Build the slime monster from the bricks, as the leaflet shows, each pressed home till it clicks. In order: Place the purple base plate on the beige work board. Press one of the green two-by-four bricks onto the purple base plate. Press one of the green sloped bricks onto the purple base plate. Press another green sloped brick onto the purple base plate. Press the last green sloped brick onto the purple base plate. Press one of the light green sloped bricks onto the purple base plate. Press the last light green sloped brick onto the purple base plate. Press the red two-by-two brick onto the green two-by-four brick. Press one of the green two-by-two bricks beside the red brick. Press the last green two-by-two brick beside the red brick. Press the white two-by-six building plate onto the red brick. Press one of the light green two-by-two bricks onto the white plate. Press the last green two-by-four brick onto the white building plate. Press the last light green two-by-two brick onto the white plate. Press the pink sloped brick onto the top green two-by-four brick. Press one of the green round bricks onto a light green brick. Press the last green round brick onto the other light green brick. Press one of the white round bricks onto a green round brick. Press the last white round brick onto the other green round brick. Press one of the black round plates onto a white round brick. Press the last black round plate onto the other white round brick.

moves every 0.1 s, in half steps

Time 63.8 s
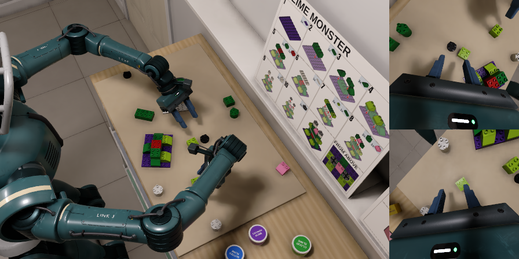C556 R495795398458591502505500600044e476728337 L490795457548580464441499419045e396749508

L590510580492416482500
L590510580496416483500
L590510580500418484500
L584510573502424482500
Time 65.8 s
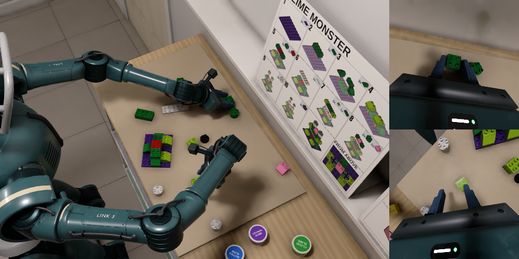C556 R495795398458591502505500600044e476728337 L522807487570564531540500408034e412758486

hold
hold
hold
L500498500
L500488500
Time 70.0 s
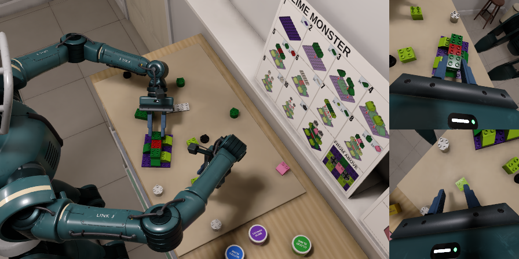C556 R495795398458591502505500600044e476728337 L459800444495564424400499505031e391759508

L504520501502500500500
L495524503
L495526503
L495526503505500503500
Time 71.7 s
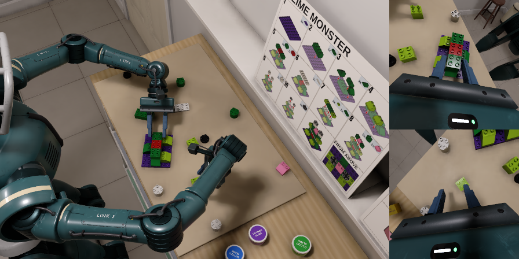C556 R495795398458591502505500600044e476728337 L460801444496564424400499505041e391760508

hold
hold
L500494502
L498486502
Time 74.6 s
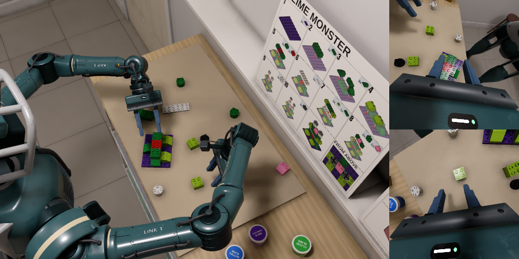C556 R504795401460591490476500597044e503728337 L457784436518564426403499475045e373753480

B496471532
B497475528
B497479524
B497483519
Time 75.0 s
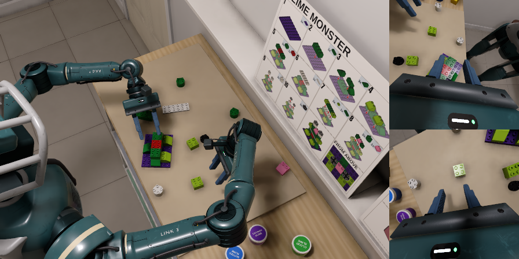C556 R507795403461591486468500595044e511728339 L457784433524564427405498467045e369753470

B498488513
B499493507
hold
hold
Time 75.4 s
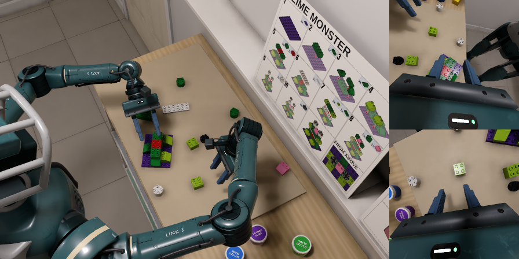C556 R508795403461591486466500594044e514728339 L457784432525564428406498466045e368753467

L505500515504488501500
L513502534507474504500
L523512559513454507500
L531522581518434512508
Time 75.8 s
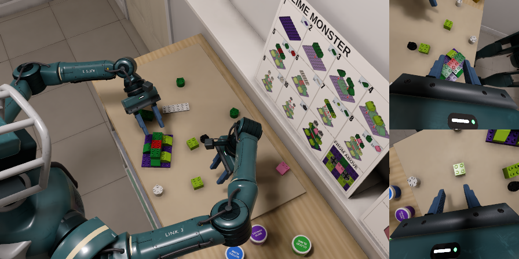C556 R507795403461591486466500594044e514728339 L460786442540571442419498442045e365751468

L536528594519424517500
L539528599518420519500
L540532604515418522500
L540532604513418524500
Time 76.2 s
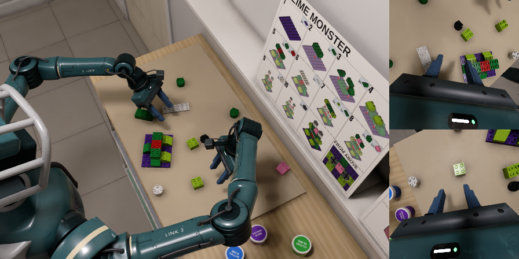C556 R507795403461591486466500594044e514728339 L468792465552583481467498405053e364745469

L538534595509424523500
L531534581505434522500
L521540558502452517500
L514540536500470510500
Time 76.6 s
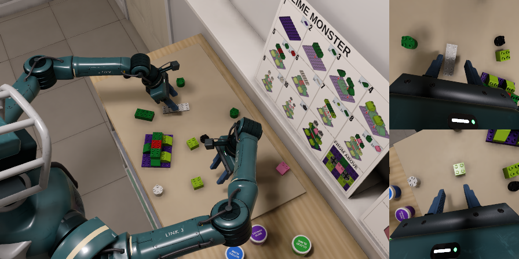C556 R508795403461591486466500594044e514728339 L474800480543590504510500401053e376742466

L507526516501486504500
hold
hold
hold
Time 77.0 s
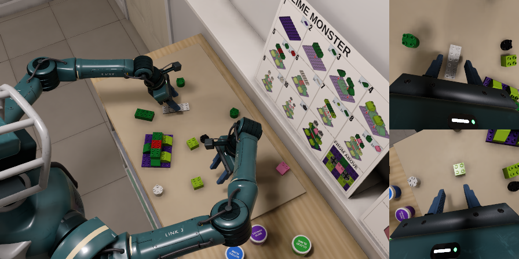C556 R507795403461591486466500594044e514728339 L475802481542591506514500401053e379743465

R465508500 L498518500500500500494
R432518503 L496534499
R427530504 L496534499
R438536502 L500524500
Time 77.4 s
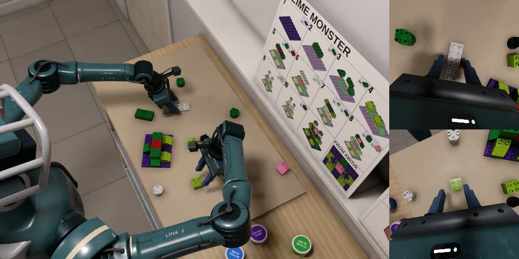C556 R494800403461591486466500594044e514729339 L474808481542591506514500401047e379745465

R463524500500500502500 L500518498
R490508500 L500512500500500500472
hold
hold
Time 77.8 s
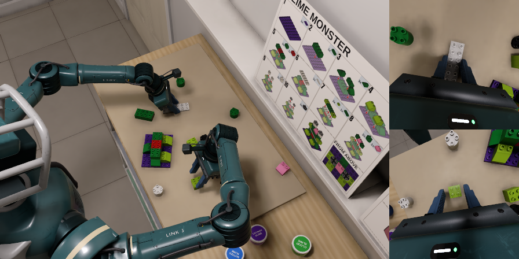C556 R491802403460591486466500594044e514731339 L474810481542591506514500401031e379747465

hold
L500500498
L500490500
L500478500
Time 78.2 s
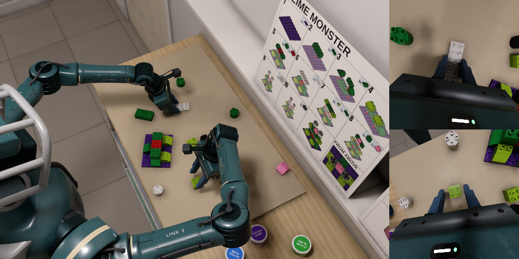C556 R491802403460591486466500594044e514731339 L474809481542591506514500401031e379746465

L500466502
L500460498500502500500
L496462489498512500500
L491470477500526500500
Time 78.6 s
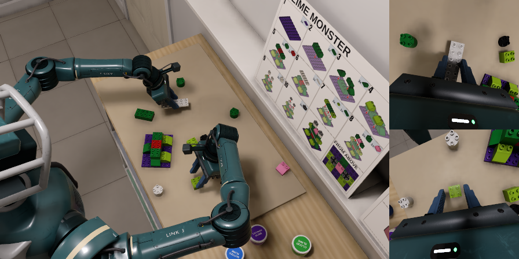C556 R491802403460591486466500594044e514731339 L474801480542591503507500400031e377743466

L484476461500548500500
L478480444500568500500
L476482435500580500500
L475484431500586500500
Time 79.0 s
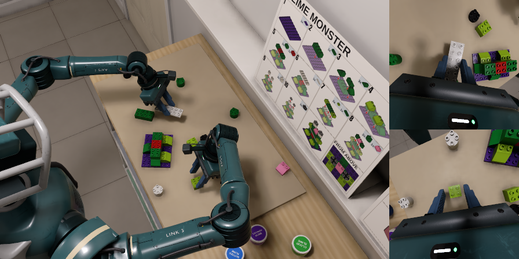C556 R491802403460591486466500594044e514731339 L469796467538591482456501410031e374743467

L473484428498586502500
L473486428498586502500
L473492430500586500500
L473498430500586498500e533498489
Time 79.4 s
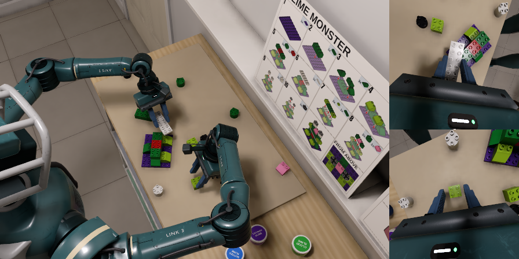C556 R491802403460591486466500594044e514731339 L463794451518591462410500457031e378744466

L476502435500580500500e532494487
L478504446500568500500
L484508461500548500500
L491510475500530500500
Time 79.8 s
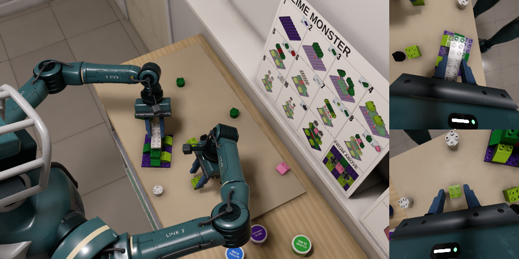C556 R491802403460591486466500594044e514731339 L459795440500591458400500501031e384743463

L496506489500514500500
hold
hold
R502514500 L502506492498500500500
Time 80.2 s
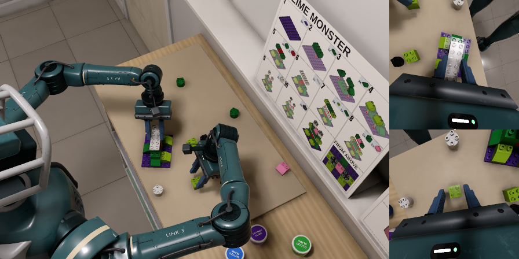C556 R491803403460591486466500594044e514731339 L459796439498591458400500504031e385744462

R504528501 L502512484
R504530501 L501518480
R500524500 L499518479
R500516500 L499508494
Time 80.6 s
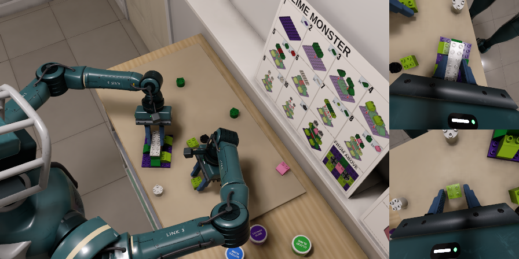C556 R492808403460591486466500594044e514734340 L459798436498590457400500504031e385745462

R500510500500500500474 L499504506
L498502502
L498506498
L497522497502500502500
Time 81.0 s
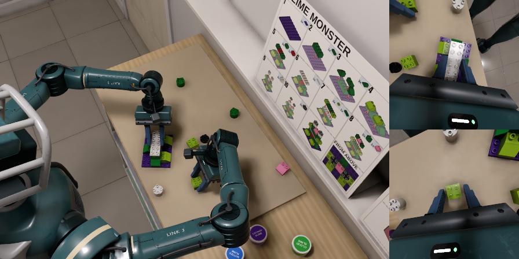C556 R492809403460591486466500594040e513734340 L459798436498590457400500505031e385746462

L496540501503500503500
L493548503
L493546503503500505500
L496528501501500504500
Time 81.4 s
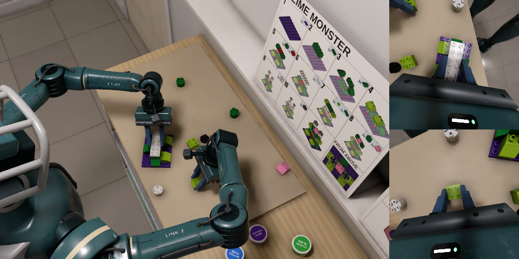C556 R492809403460591486466500594030e513734340 L459799436498591458400500505031e386746462

R503502503 L498510502500500502500
L500506502
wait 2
L500500500500500500500
hold
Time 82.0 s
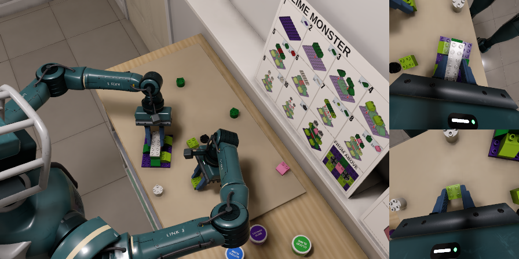C556 R492809403460591485465500594030e513734340 L459799436498591458400500505031e385746462

hold
hold
L502500502500500500513
hold
hold
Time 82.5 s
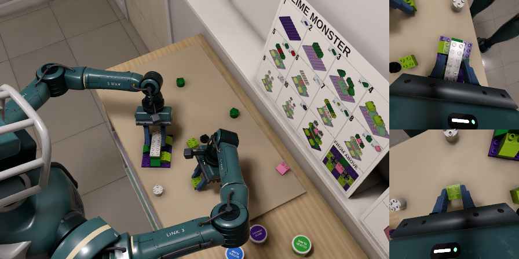C556 R492809403460591486466500594030e513734340 L459799436498591458400500505044e385746462

hold
L500500500
L498494500
L498486500500500502500
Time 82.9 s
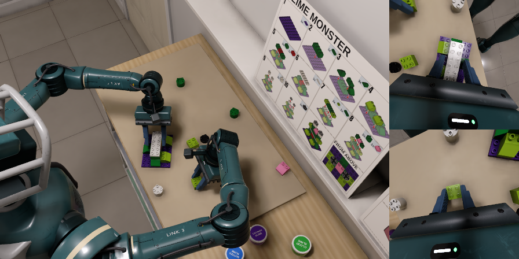C556 R492809403460591486466500594030e513734340 L459798436498591458400500505044e385746462

L500476500
L499472504500496500503
L494478515500486500500
L490488533500468500500
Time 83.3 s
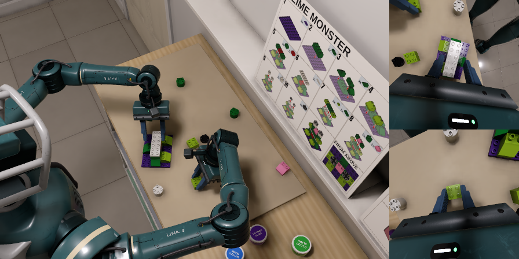C556 R492809403460591486466500594030e513734340 L458793438501591458400500496047e384743463

L484494552500446500500
L478500567500432500500
L476508577500424500500
L476514579500420500500
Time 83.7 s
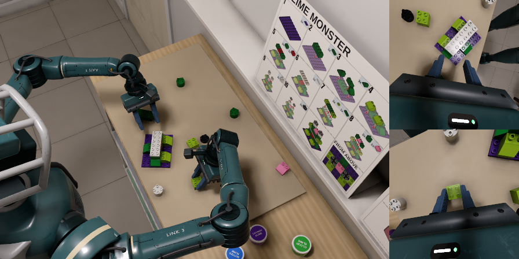C556 R492809403460591486466500594030e513734340 L453794453523591464416500446047e368743468

L474518578500418500500
L474520576500420500500
L478522571500428500500
L483524558500440500500
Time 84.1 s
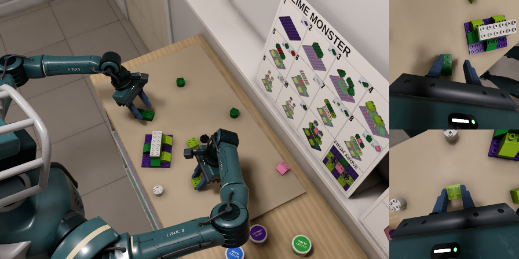C556 R492809403460591486466500594030e513734340 L447798469539590483459500409047e353744470

L487526538500460502500
L493524521500476502500
L498514510
hold
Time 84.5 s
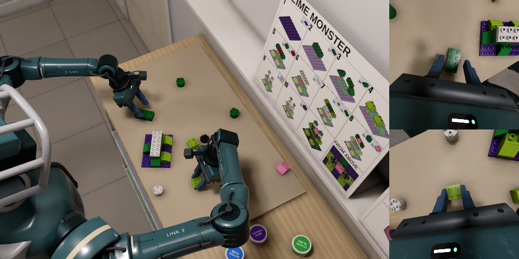C556 R492809403460591486466500594030e513734340 L446802473541591489474500403047e350745470

hold
L500514500e500500500
L500528500e498502500
L500530500
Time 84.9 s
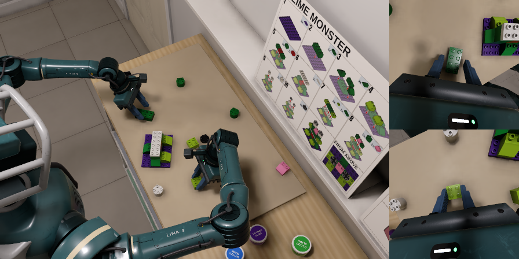C556 R492809403460591486466500594030e513734340 L446806473541591489474500404047e350745470

L500524500
L500516500
L500508500500500500471
L500504500
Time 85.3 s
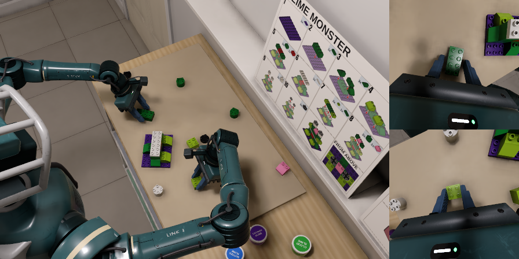C556 R492809403460591486466500594030e513735340 L446809473541591489474500404042e350747470

hold
hold
hold
hold
hold
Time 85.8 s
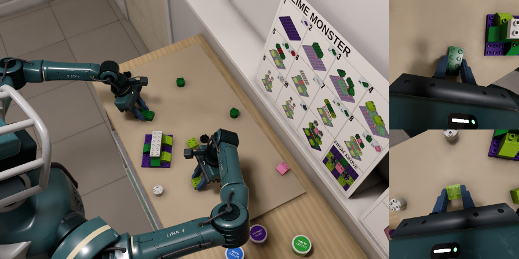C556 R492809403460591486466500594030e513735340 L446809473541591489474500404031e350747470

L500490500
L500478500
L502466500
L502458498500502500500
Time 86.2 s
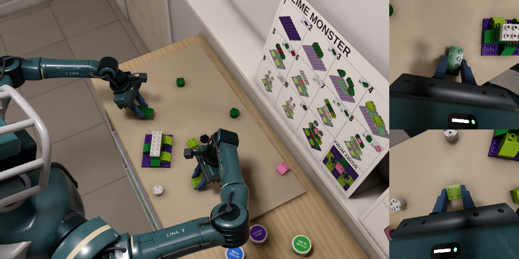C556 R492809403460591486466500594030e513735340 L446803473541591489474500404031e350745470

L504452491500512500500
L509452479500526500500
L517454461500546500500
L523460444500564500500
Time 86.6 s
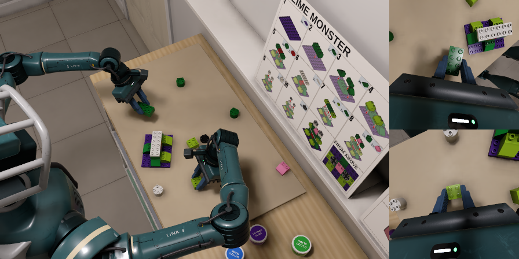C556 R492809403460591486466500594030e513735340 L448794468538591481455500411031e353742470

L525476434500576500500
L526492432500580500500
L528500431498582500500
L528502433498580500500
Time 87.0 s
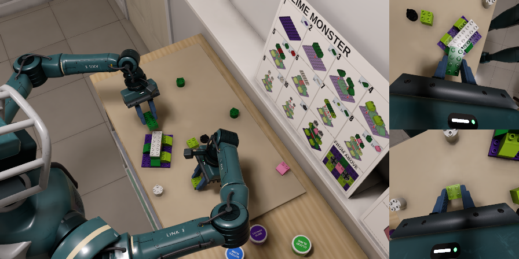C556 R492809403460591486466500594030e513735340 L455791452517590461409500459031e368742469

L525502438500574500500
L521504445500564498500
L515508460500546498500
L509512478500528500500
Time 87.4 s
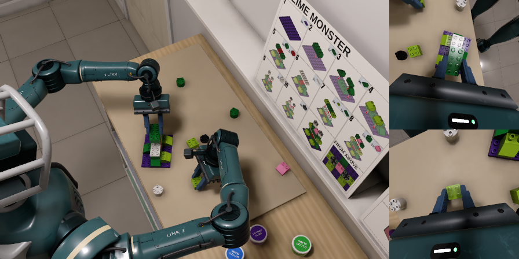C556 R492809403460591486466500594030e513735340 L459792441500591457400500501031e383743463

L504508491500514500500
hold
hold
L500506492
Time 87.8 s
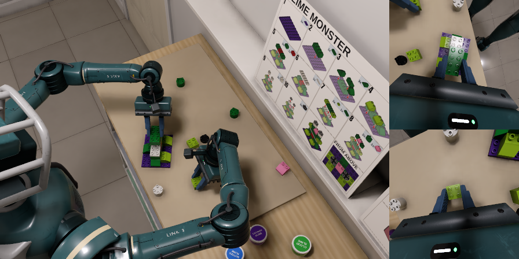C556 R492809403460591486466500594030e513734340 L459793440498591458400500505031e385743462

L500512484502500500500
L499516479
L501516480
L499508494
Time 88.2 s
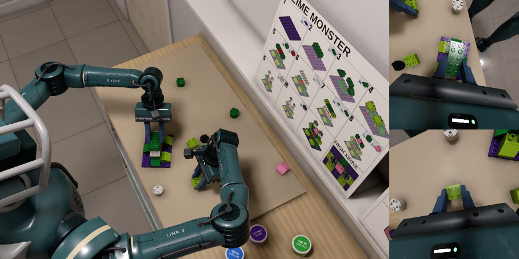C556 R492809403460591486466500594030e514734340 L459795436498591458400500505031e386745462

L499502504
L498502502
L499504496
L499518496502500502500
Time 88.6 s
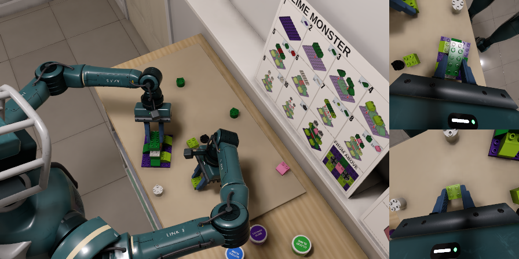C556 R492809403460591486466500594030e514734340 L459795437498591458400500505031e385745462

L498532500
L496540501502500502500
L496536501
L498522500
L500506500500500502500e502494500
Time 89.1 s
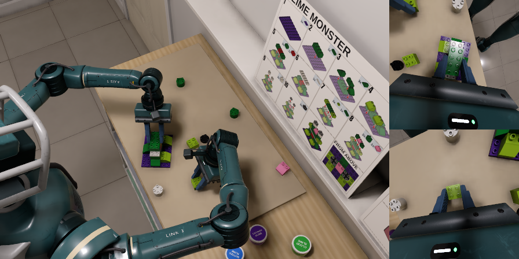C556 R492809403460591486466500594030e513735340 L459796437498591459400500505031e386745462

L500502500
hold
hold
L500502500500500500514
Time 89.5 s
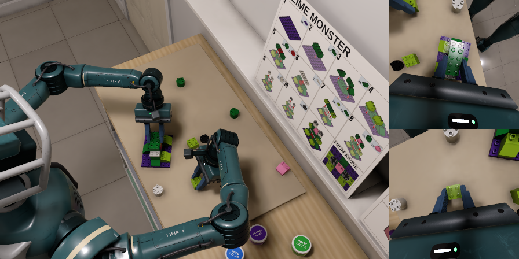C556 R492809403460591485465500594030e513735340 L459796437498591458400500505031e385744462

hold
hold
hold
R502496500 L500496500
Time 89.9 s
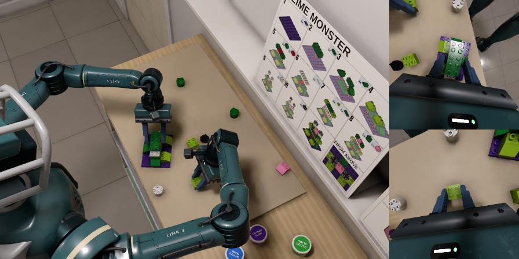C556 R492809403460591485466500594030e513734340 L459796437498591458400500505045e385744462

R502486500 L500486500
R500470500 L500474500
R498458500 L500466500
R496460501500504500500 L498468508
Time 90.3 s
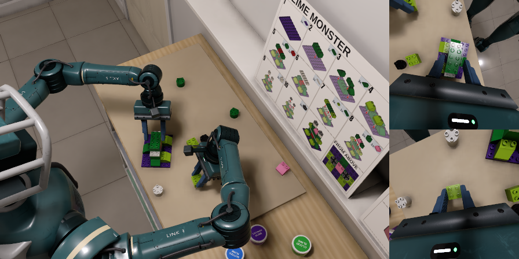C556 R492803403460591486466500594030e514732339 L459791437498591459400500505045e385742463

R493472503500510500500 L493476523
R488482506500520500500 L485484548
R481486512500534500500 L476492577
R474490515500544500500 L471498592
